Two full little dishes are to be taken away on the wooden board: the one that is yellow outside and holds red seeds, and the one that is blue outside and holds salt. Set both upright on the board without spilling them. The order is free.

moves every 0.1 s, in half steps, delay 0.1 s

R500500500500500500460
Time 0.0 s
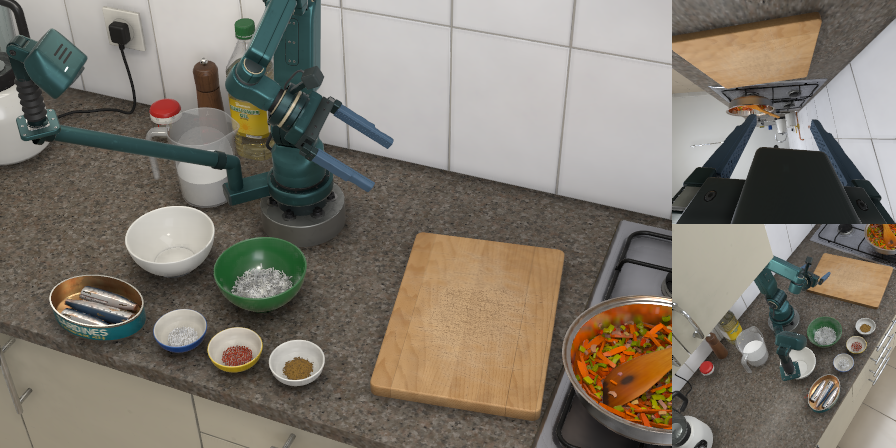C540 R504751584582554480535480591080

R496504498500500502460
R489510495497500506460
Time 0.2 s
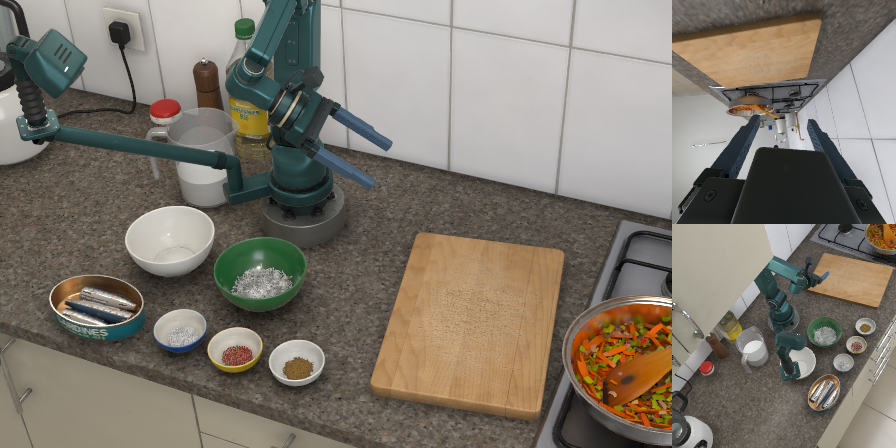C540 R504751584582554480535480591054

R473522487492502513486
R456534479489502523500
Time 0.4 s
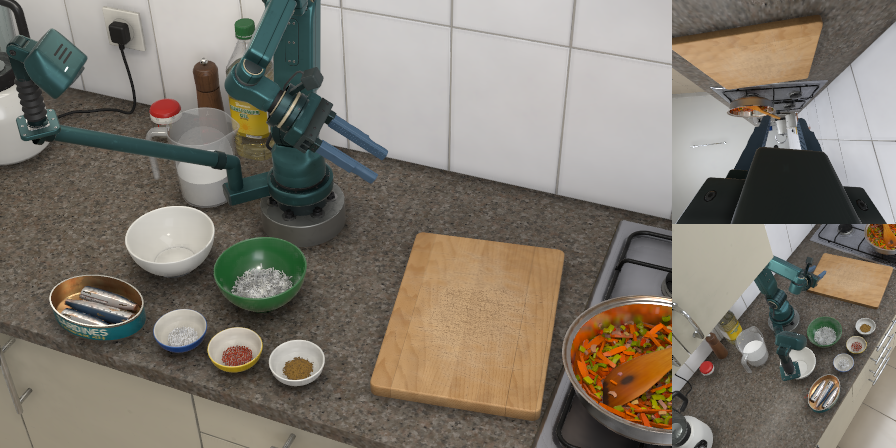C540 R503751584581555480536481592026

R439546470486502533500
R425554467485500540500
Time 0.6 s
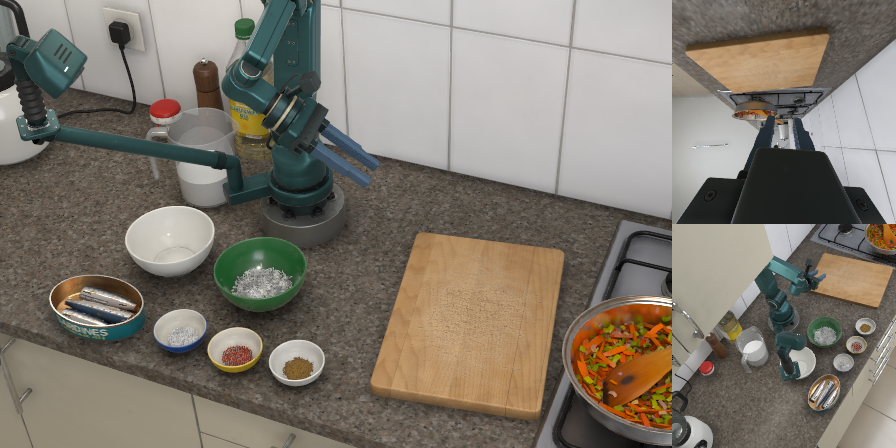C540 R501754583578558478537485592026

R416556466483498544500
R409556469482496546500
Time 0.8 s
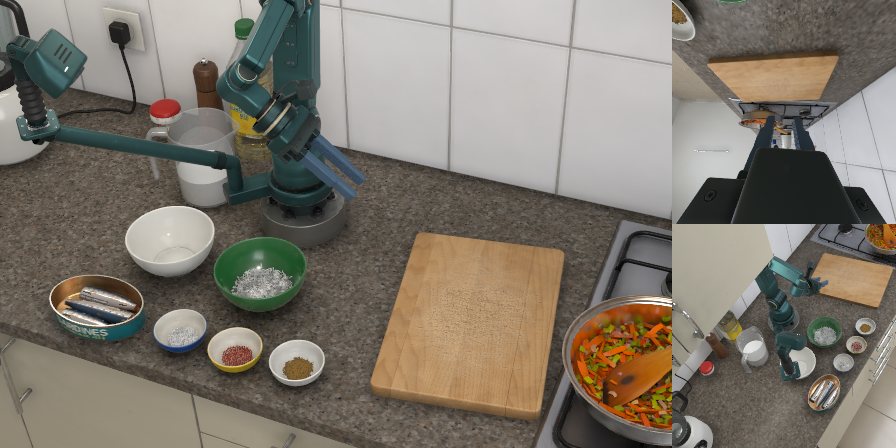C540 R493759579570567474538495592026

R405554470484494546500
R402552474486492549500
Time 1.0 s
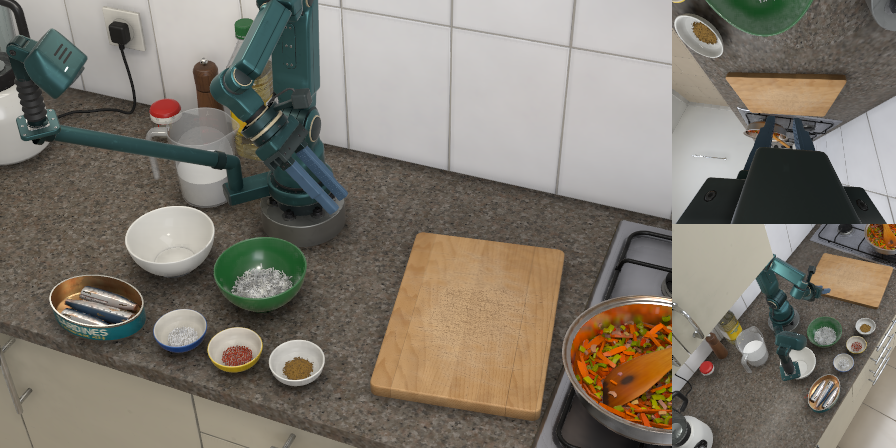C540 R486764576561574472537505593026

R402548476488490549500
R400544480488488547500
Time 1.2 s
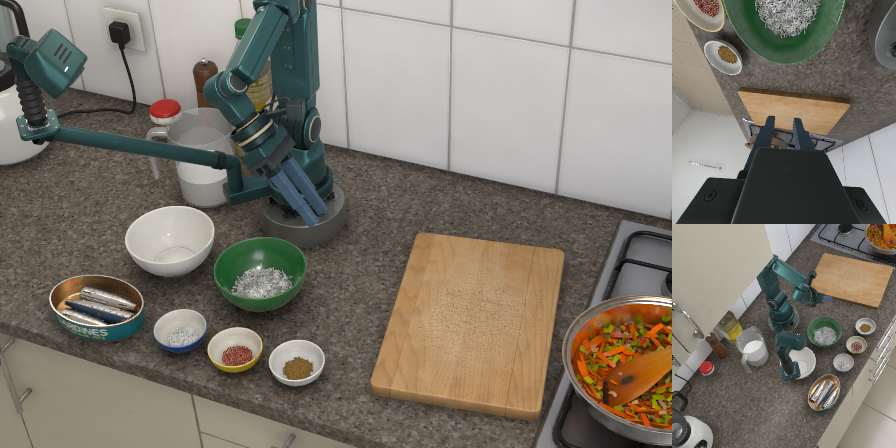C540 R478768574551580470533514593026

R399540482488486547500
R399538484490484547500
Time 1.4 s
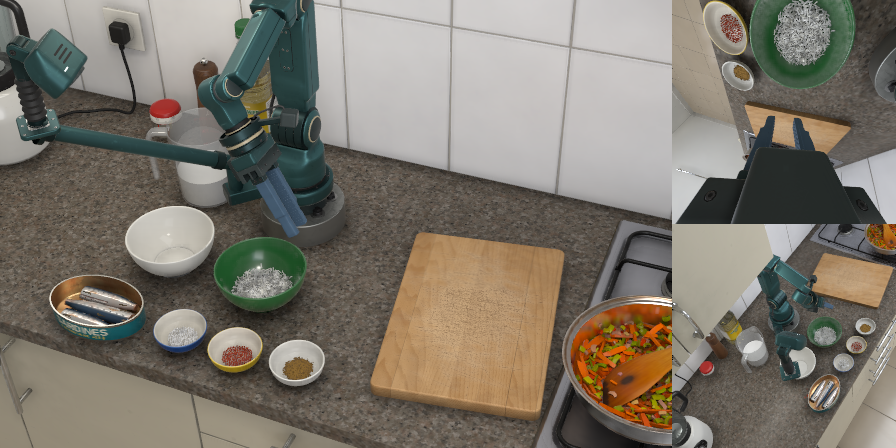C540 R470772572541586469528521594026

R401534486492482547500
R401532486494482546500
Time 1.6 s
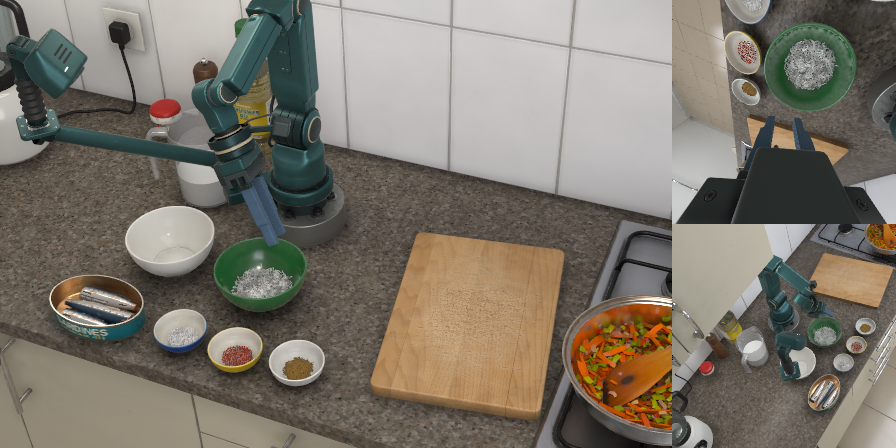C540 R461775571531589468520527594026

R403530488497480544500
R405530488497478544500
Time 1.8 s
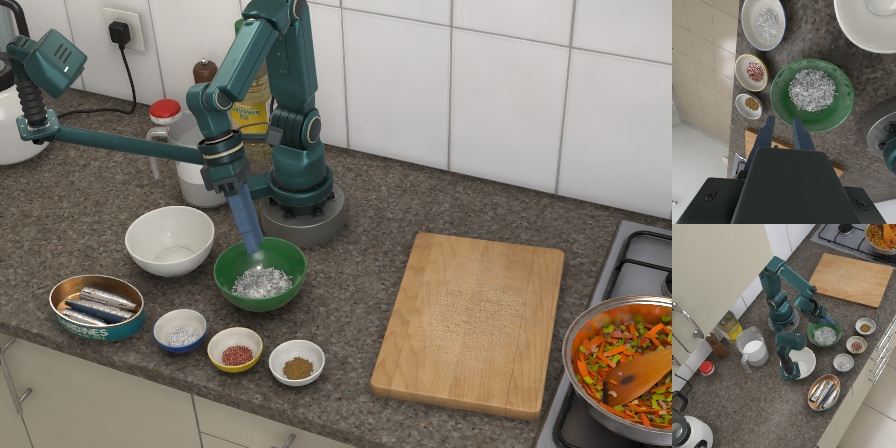C540 R453778570521592468511530595026

R407530489497476544500
R407530489499476544500
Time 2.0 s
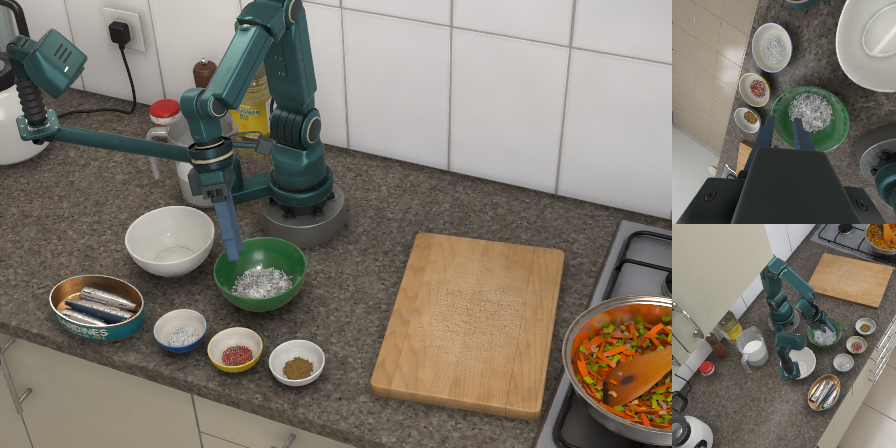C540 R445780569512594468501532595026

R411532489501474542500
R413534489501472540500
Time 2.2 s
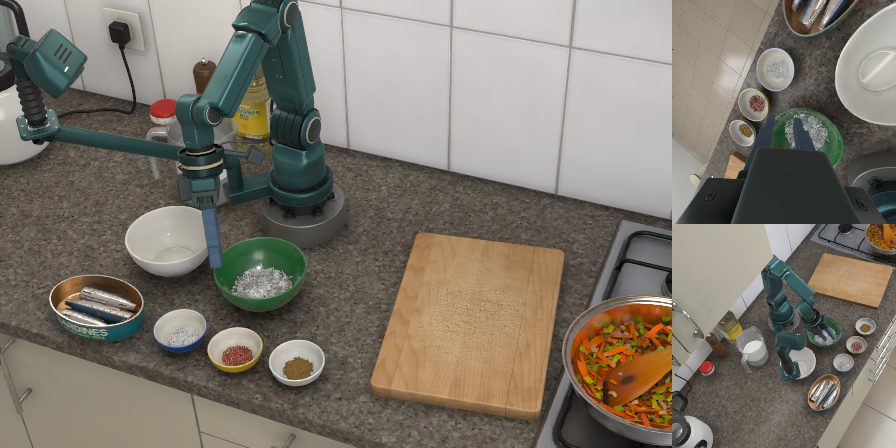C540 R437783568502595468490532594026

R423540489502474536500
R435546490502476532500
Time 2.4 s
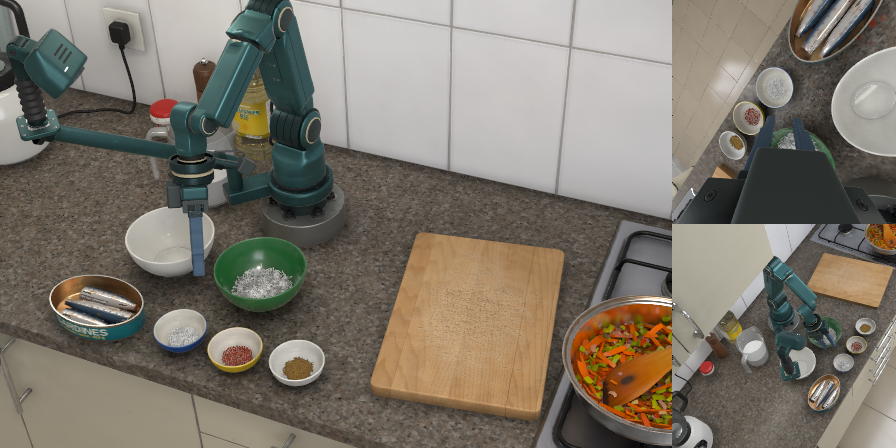C540 R430786567494595468479530593026

R453546492501482524500
R472542497
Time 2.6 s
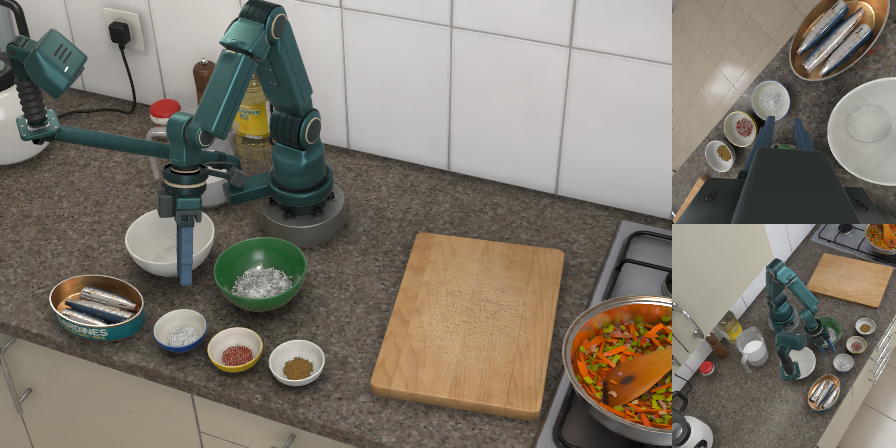C540 R425790566488594468470527591026

R486528498
R496516500500498504500
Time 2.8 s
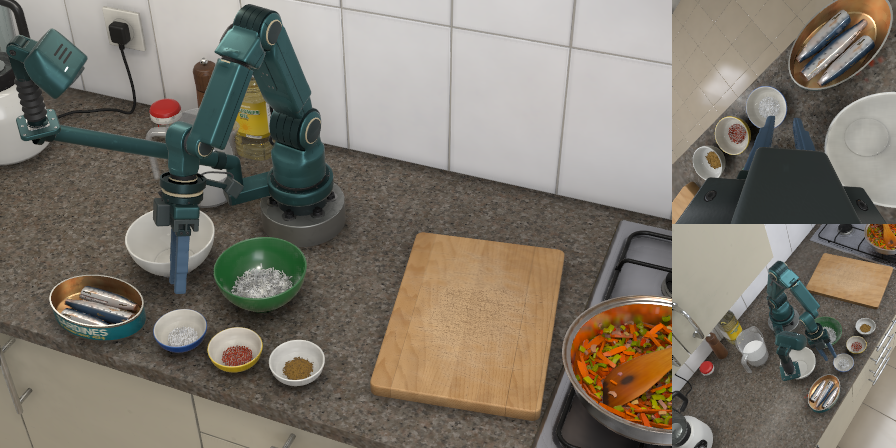C540 R422793565486594468466526590026

hold
R500502500
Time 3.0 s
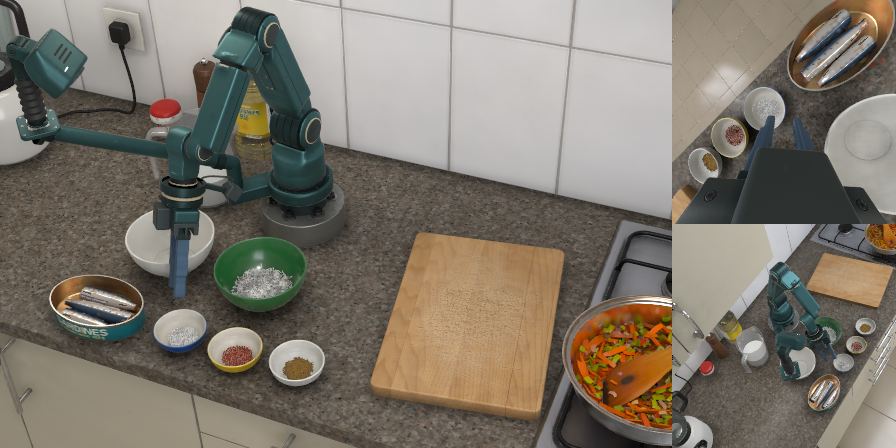C540 R422794565485593468465526590026

hold
hold
R497514496
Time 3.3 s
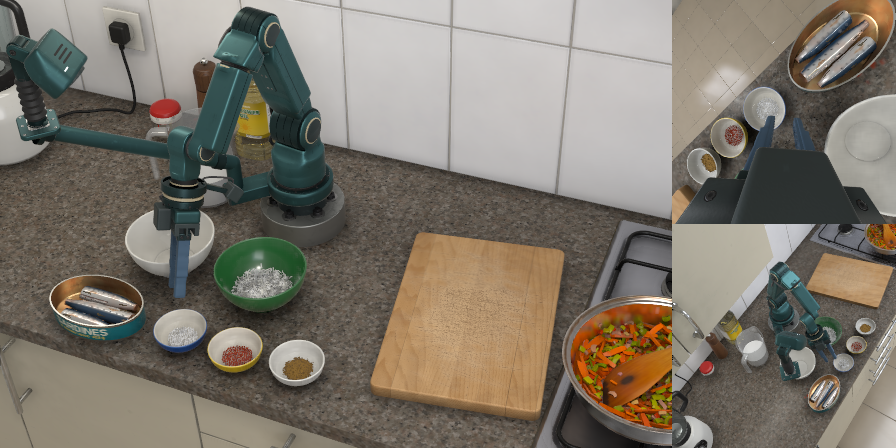C540 R422794565484593467465526590026

R493528489
R490544483
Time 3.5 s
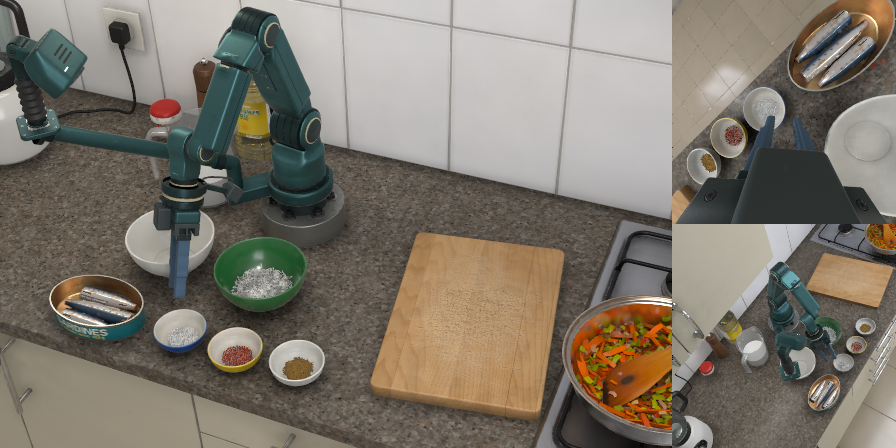C540 R422795565484593467465526590026

R488552480
R490546483
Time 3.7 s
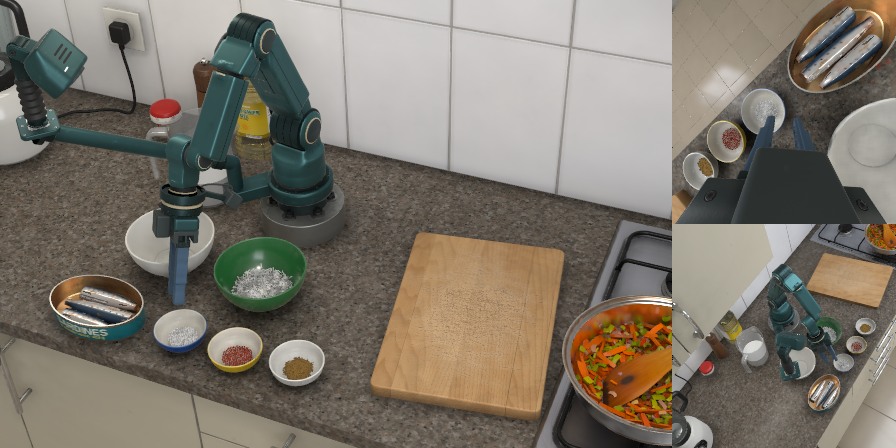C540 R421798564484593468465525590026

R493534487
R497518494
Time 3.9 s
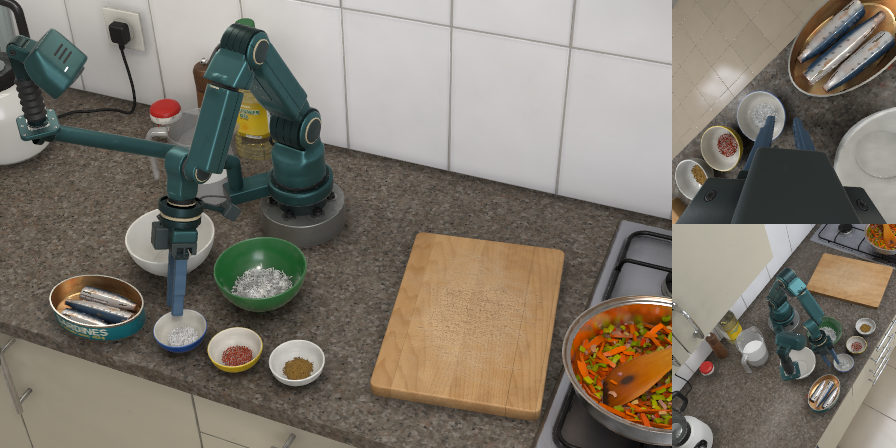C540 R420802562485593468465525590026

hold
hold
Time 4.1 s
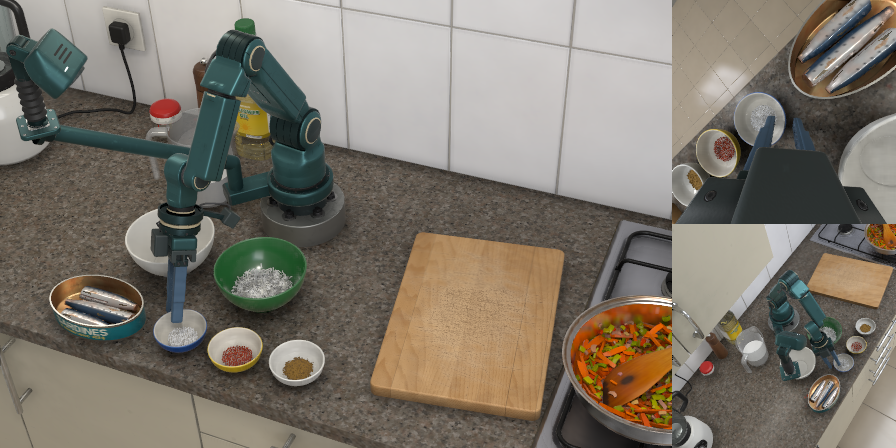C540 R420804562484593468465525590026

hold
R500500500500500500474
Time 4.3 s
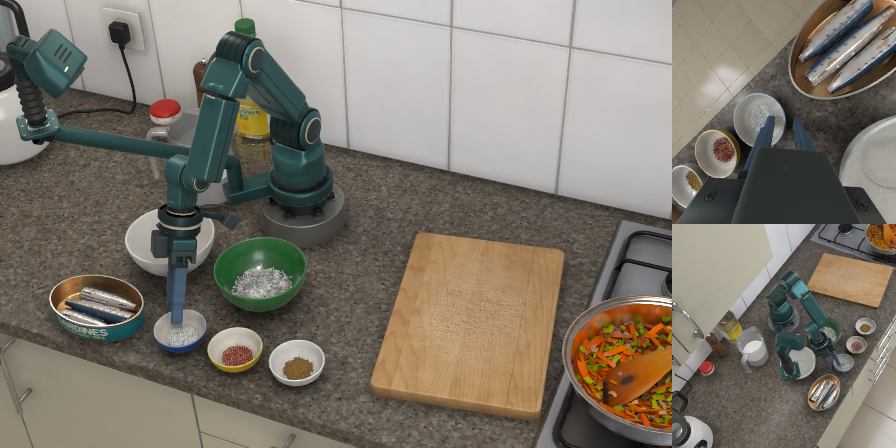C540 R420805561484593468465526590026

hold
hold
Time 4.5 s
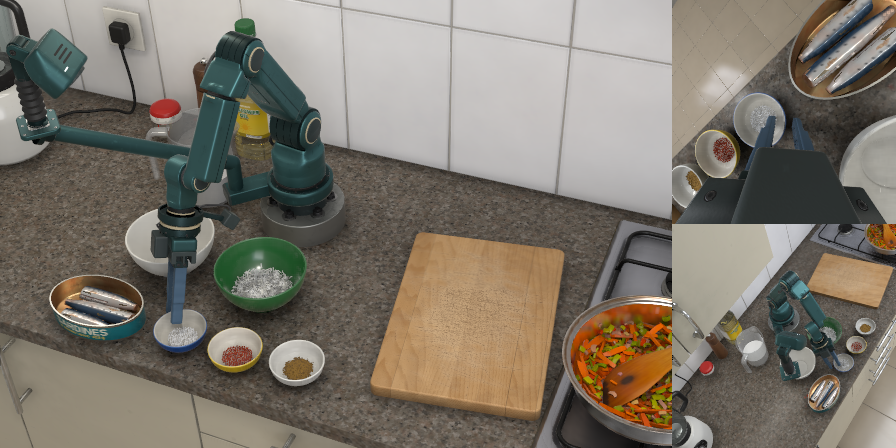C540 R420805561484593467465526590009

hold
R500498500
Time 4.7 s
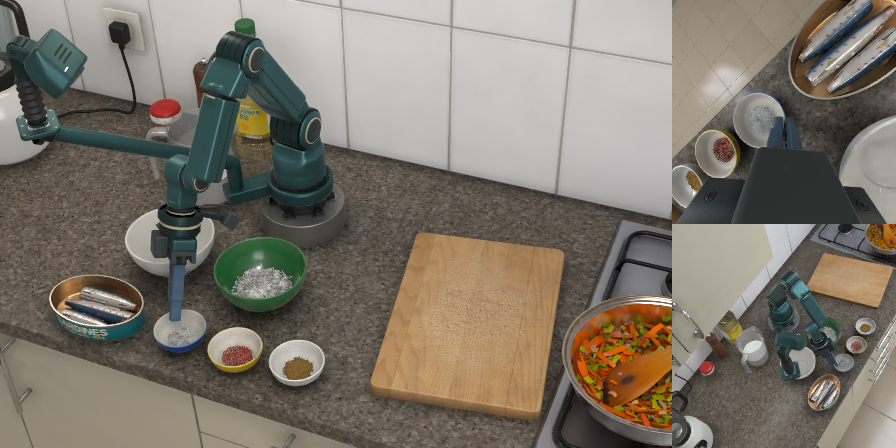C540 R420805561484593468465525590004

R500492500
R500482500
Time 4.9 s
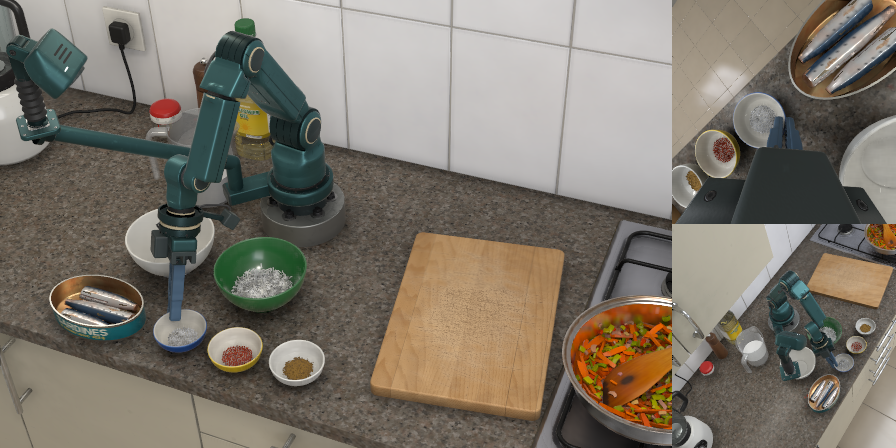C540 R420805561484593468465525590004

R502462498
R506446497500498500500
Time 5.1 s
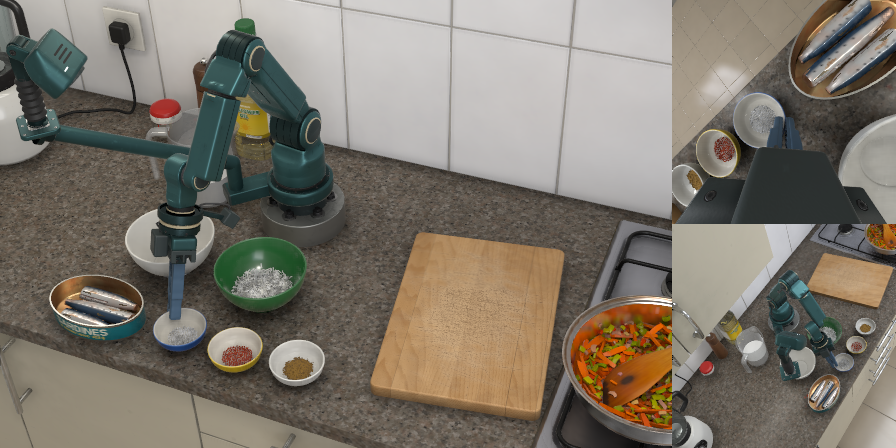C540 R420804562484593468465525590004

R517432492500494500500
R526432489500490500500
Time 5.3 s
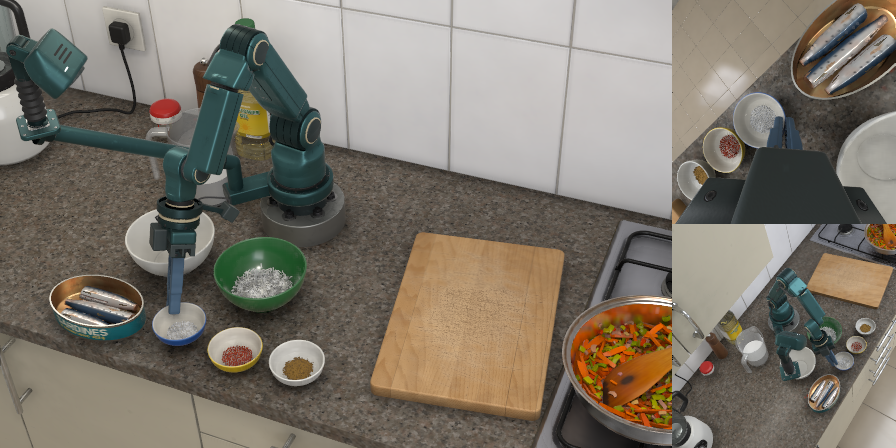C540 R420800561484593468465525590004

R530446487500488498500
R527464489500490498500
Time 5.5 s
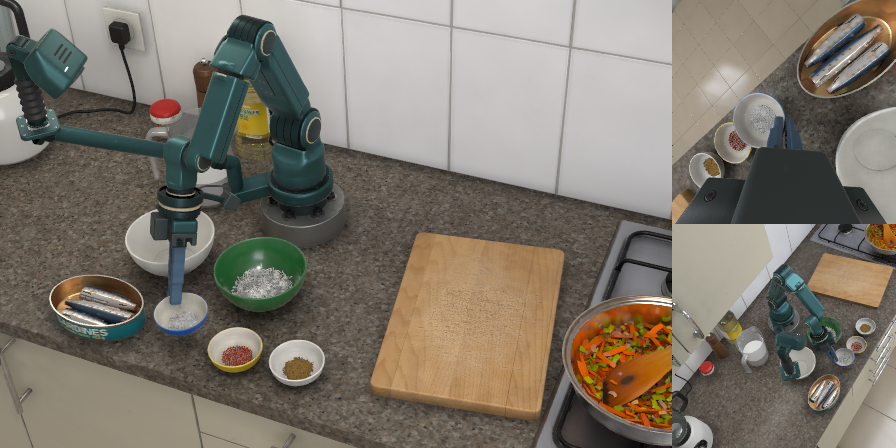C540 R422794561485593467463525589004

R519482494
hold
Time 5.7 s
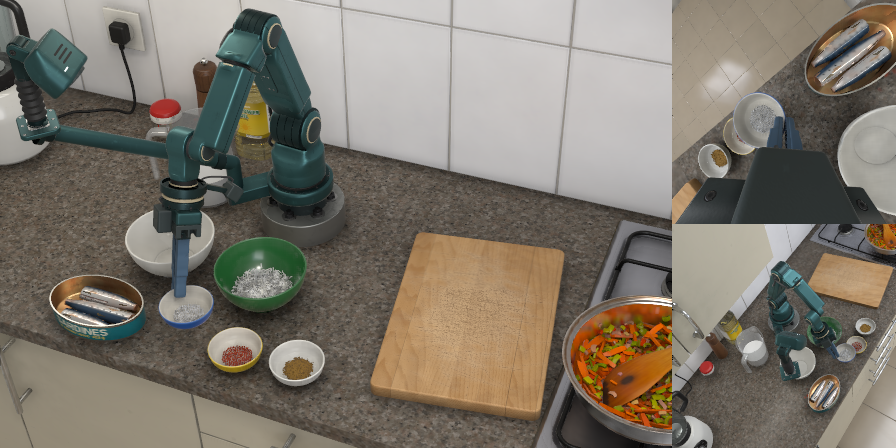C540 R424790560487594467460525588004

R502496498
hold
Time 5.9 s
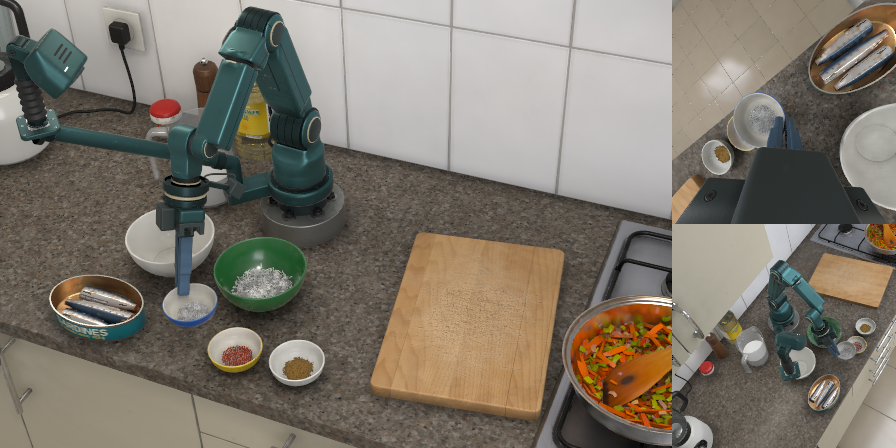C540 R426789559487594467459525588004

hold
R500500500
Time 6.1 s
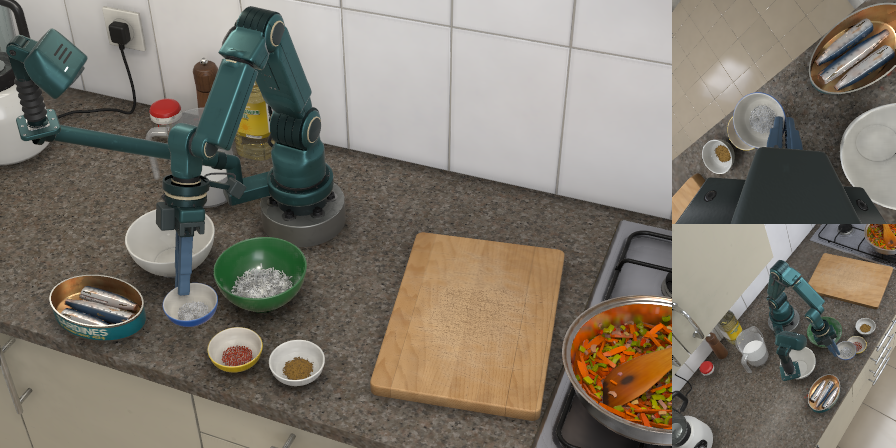C540 R426789559487594467459525588004

R504498498500498500500
R513494495500496500500
R532486488500490500500
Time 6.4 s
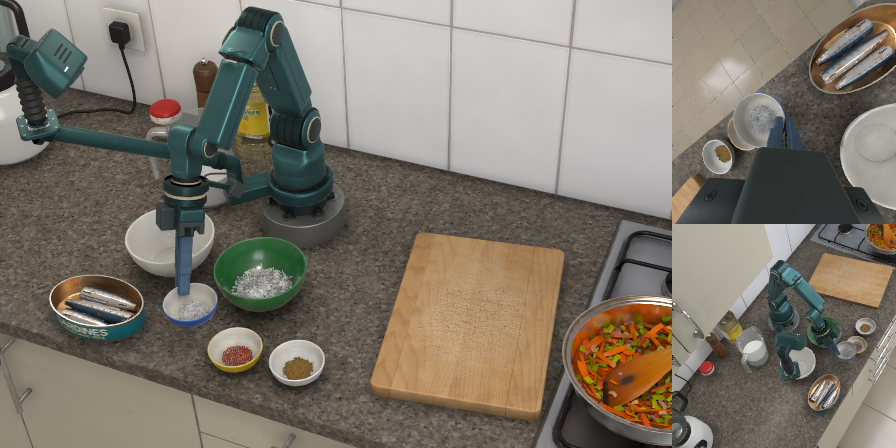C540 R426789559487594467459525588004

R555482480498484500500
R582482472498476500500
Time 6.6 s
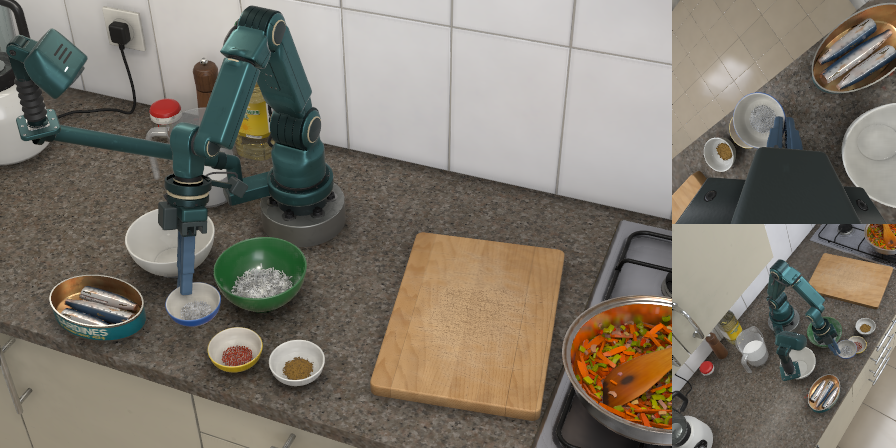C540 R428788558488594467457525587004

R609488465500468500500
R628494459500464500500
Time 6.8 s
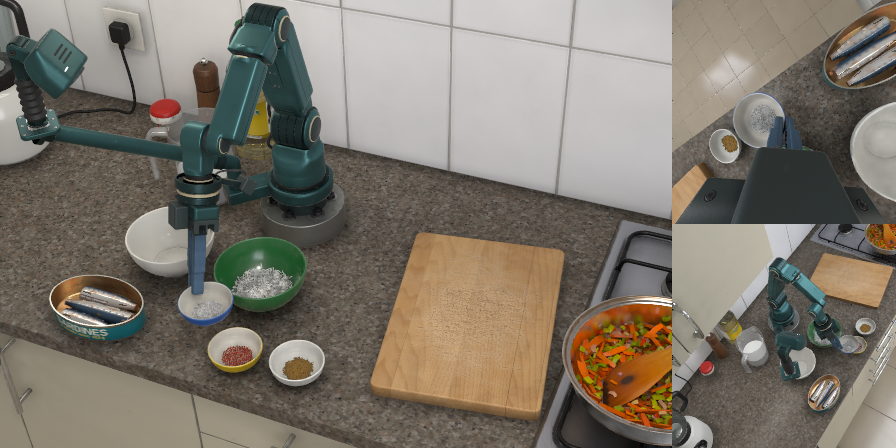C540 R433786556490593466452525584004

R640498458500462498500
R646500459498462498500
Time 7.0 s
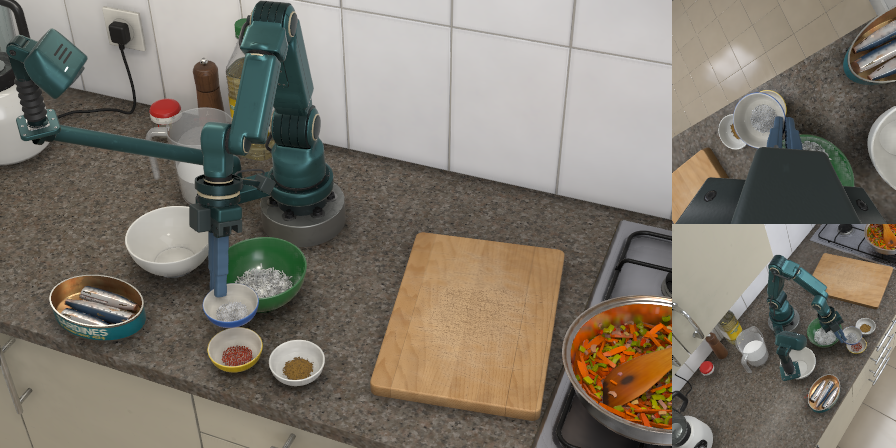C540 R443786553492593465444525579004

R648500461498462498500
R649500464498462498500
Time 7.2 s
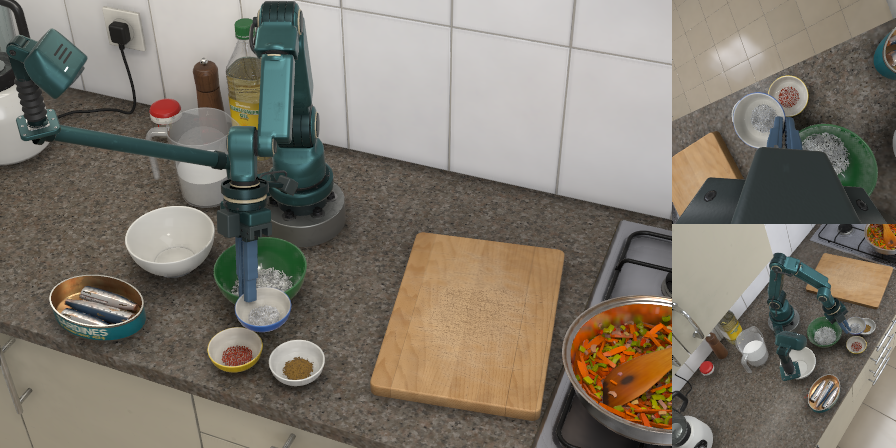C540 R455786550496594465436525572004

R649500466500460498500
R649500468500460498500
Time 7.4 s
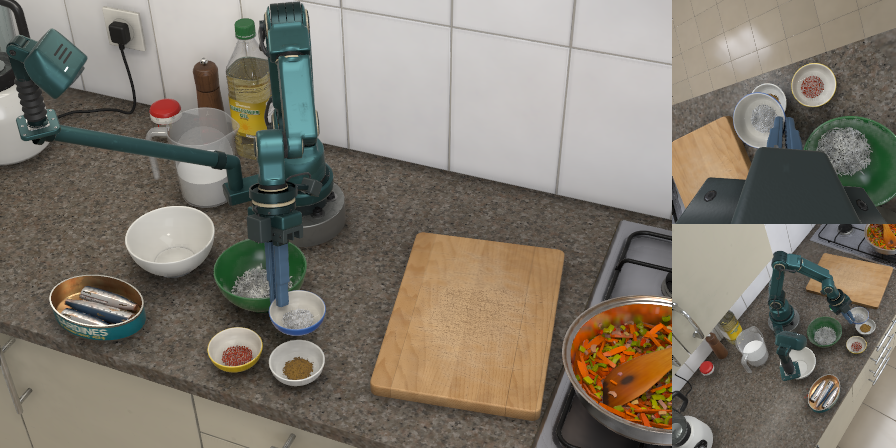C540 R467786547500593464428525565004

R649502470500462498500
R646508473500464498500
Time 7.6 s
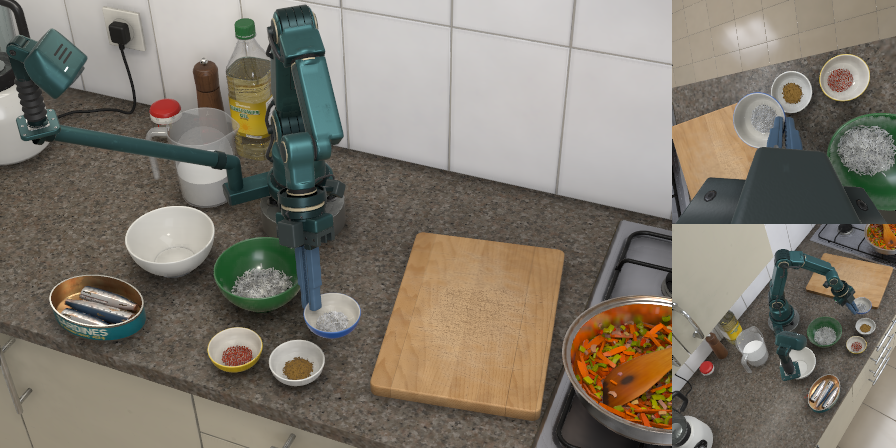C540 R479786544504594465421524556004

R638518478500466496500
R621528482498470496500
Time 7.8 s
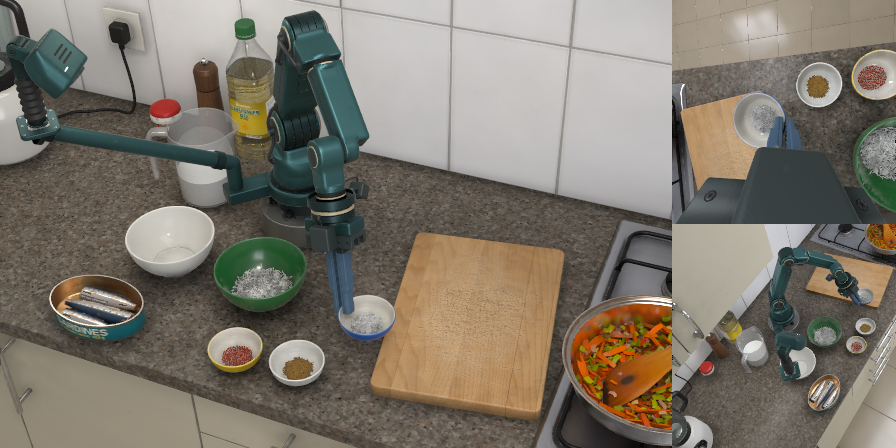C540 R492786542507594466416524548004

R598542488498478498500
R569550492498486498500
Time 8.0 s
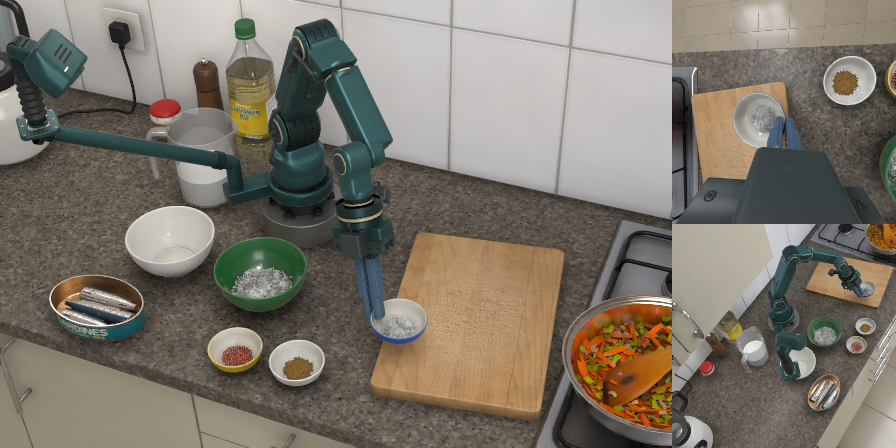C540 R502788540511594467412525540004

R543554495
R520546498
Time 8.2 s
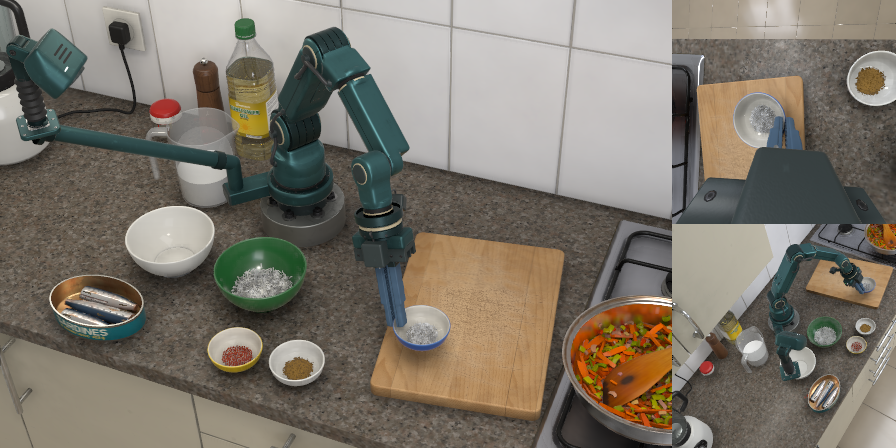C540 R509792539513593467410525536004

R508536499
R502522500
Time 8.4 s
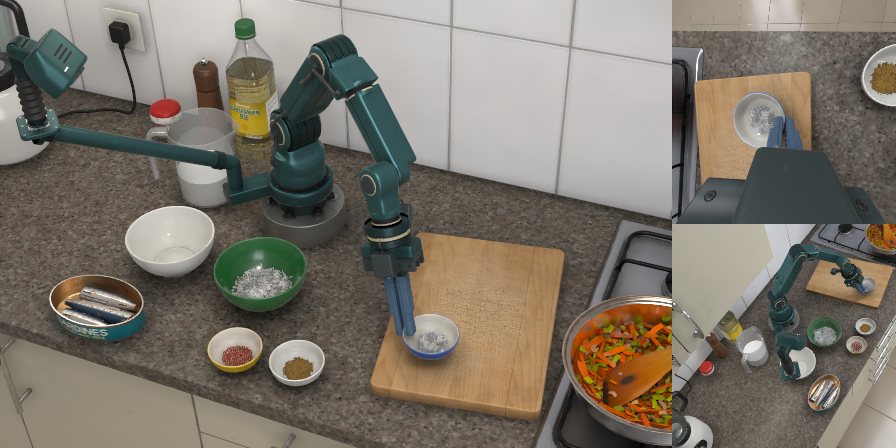C540 R512796539514593467410525535004

hold
hold
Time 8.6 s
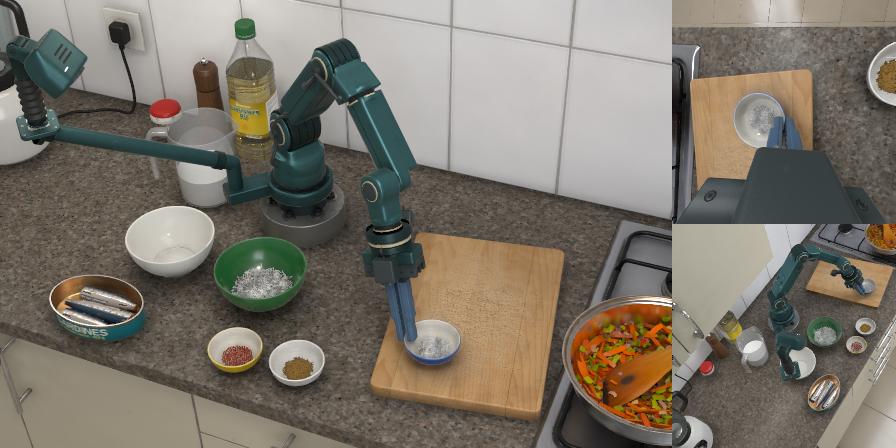C540 R512799539514593467410526535004

hold
hold
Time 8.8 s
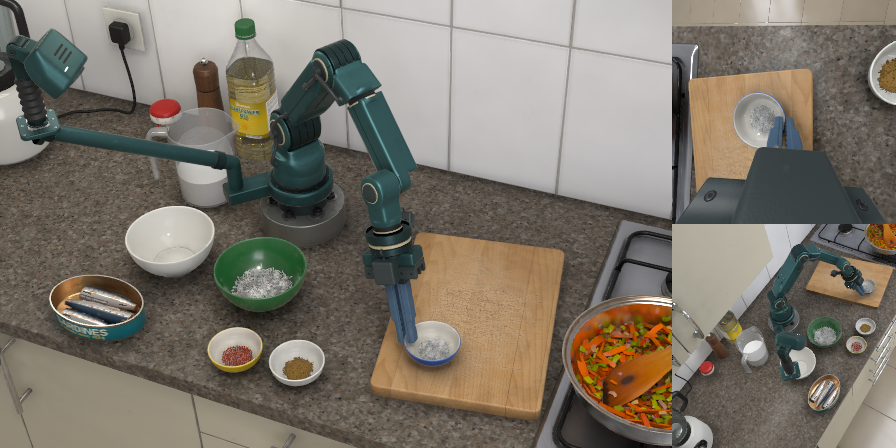C540 R512799539514593467410526535004

hold
R500500500502500500522
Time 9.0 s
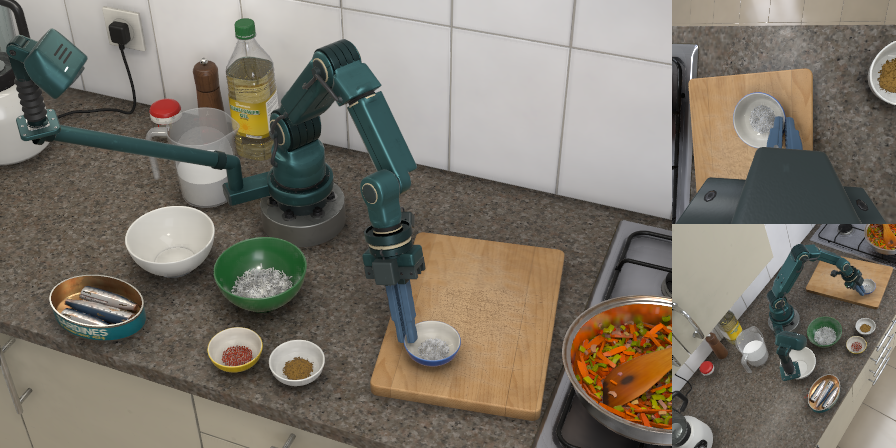C540 R512799539514593467410526535004

hold
hold
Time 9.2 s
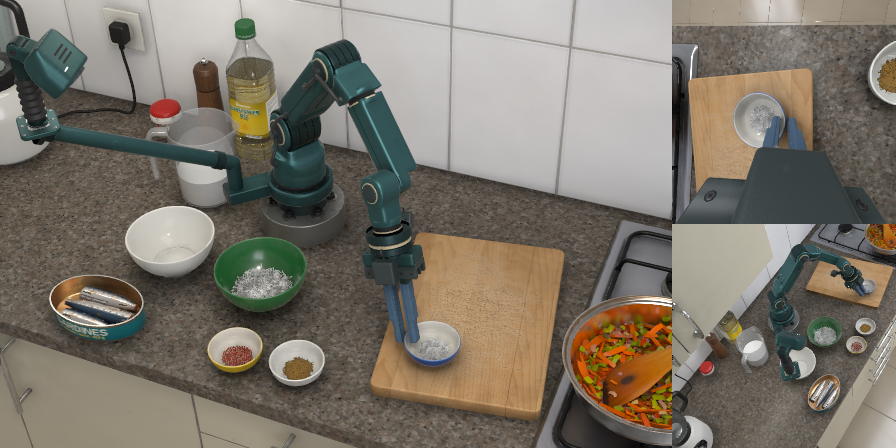C540 R512799539514593467410526535025

hold
R498494502
R496484503
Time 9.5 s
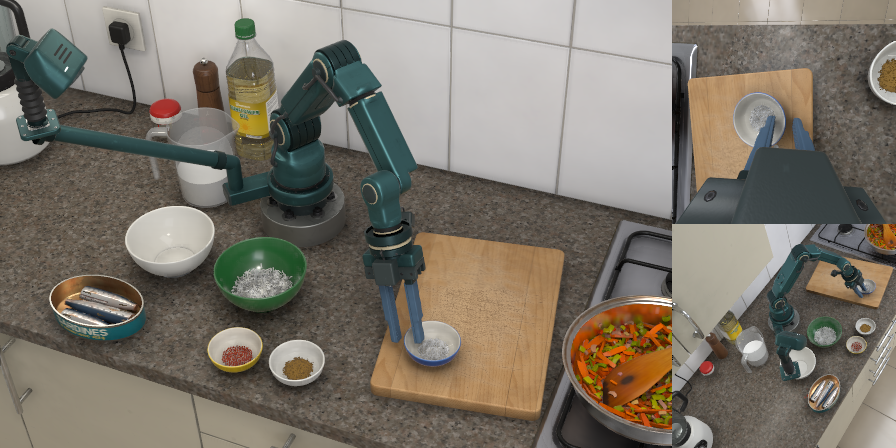C540 R512799539514594467410525535026

R483466506500502500500
R463450506500506502500
